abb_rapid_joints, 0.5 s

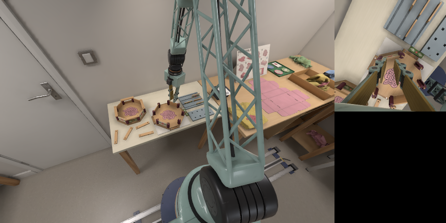R joints 10 40 120 2 20 54, 679 -109 116, 0 1 -100, -91 -41 -1, 25. Torso joints 163. Camera 51 183 807, 59 -23 -78, -36 -93 0
MoveAbsJ [9.9,40.0,119.6,2.4,20.4,53.6], vmax, fine, tool0;
g_MoveTo 25.1;
Set_torso [162.9];

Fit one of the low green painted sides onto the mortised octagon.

MoveAbsJ [19.5,42.6,116.4,0.0,20.9,65.1], vmax, fine, tool0;
